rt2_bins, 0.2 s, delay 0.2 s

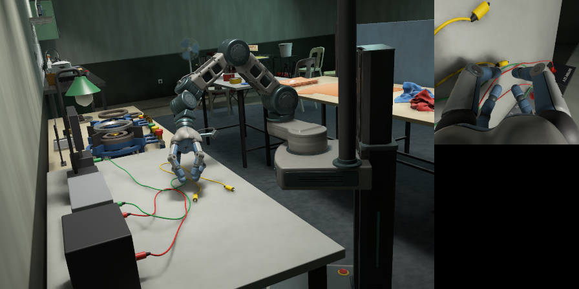R 428 298 70, -17 66 -73, 56 67 48, 37, tips 0 -28 158, 28 0 157, 0 27 158, -28 0 158. Base. Camera 61 1387 502, 23 -93 -29, -97 -21 -10

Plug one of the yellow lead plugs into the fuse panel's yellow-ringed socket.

0 124 132 117 135 129 128 196 128 128 128 128 128 128 128 128 128 128 128 128 128 128 128
